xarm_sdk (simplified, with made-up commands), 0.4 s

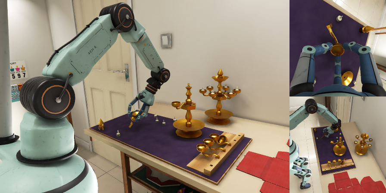R 402 49 72, -44 36 -82, 32 92 23, 32, tips 0 -24 146, 20 11 145, -21 12 146. Base. Camera -299 -571 418, 76 60 -25, 60 -79 -6
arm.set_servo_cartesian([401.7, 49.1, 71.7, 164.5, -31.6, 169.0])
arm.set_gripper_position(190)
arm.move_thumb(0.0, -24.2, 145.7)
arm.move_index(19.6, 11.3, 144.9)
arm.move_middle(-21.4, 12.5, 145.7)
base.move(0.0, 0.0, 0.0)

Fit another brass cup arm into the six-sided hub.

arm.set_servo_cartesian([401.5, 48.2, 82.5, 172.7, -16.4, 165.6])
arm.set_gripper_position(100)
arm.move_thumb(0.0, -10.9, 140.4)
arm.move_index(5.2, 2.3, 138.0)
arm.move_middle(-5.9, 2.6, 138.2)
base.move(0.1, 0.0, 0.0)
